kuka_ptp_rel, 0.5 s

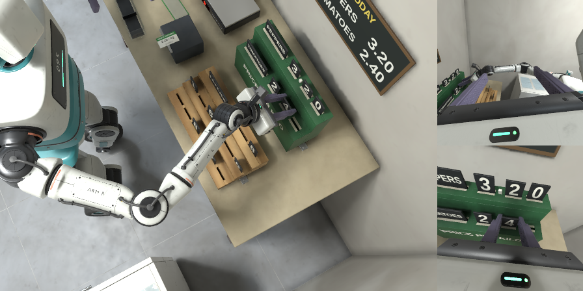R joints 78 28 -83 75 48 -44 -139, 737 -89 169, 74 28 -61, 35 -94 0, 44. L joints 61 56 -9 133 -66 62 27, 336 80 516, 30 -93 -20, -87 -36 35, 128. Torso joints 392. Base. Camera 460 -500 1312, 5 26 -96, 99 -13 2

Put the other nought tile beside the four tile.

R: PTP_REL {A1 -0.26, A2 10.30, A3 0.86, A4 16.45, A5 -2.84, A6 -4.84, A7 5.51}
R: GRIP(59.0)
L: PTP_REL {A1 0.08, A2 -0.02, A3 -0.06, A4 0.00, A5 -0.03, A6 0.01, A7 0.05}
